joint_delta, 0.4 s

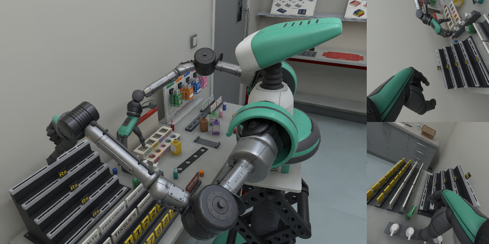R joints 108 8 -123 65 -30 44 144, 528 88 1005, -21 5 -98, 35 94 -2, 84, tips 15 -3 125, 21 96 126, 4 96 126, -12 96 122, -27 96 106. L joints 65 78 -29 90 99 -71 -74, 536 453 1249, 64 27 -72, -38 92 1, 24, tips 15 -20 124, 15 -74 126, 6 -43 74, -10 -40 66, -21 -39 59. Torso joints 314. Base. Camera 12 887 1675, 30 -81 -51, -94 -33 -3

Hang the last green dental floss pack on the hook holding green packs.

R470452461503485393572500t500500500i500500500m500500500r500500500l500500500 L501499500500499499501501t500500500i500500499m500499500r500500499l500500500 B500500500
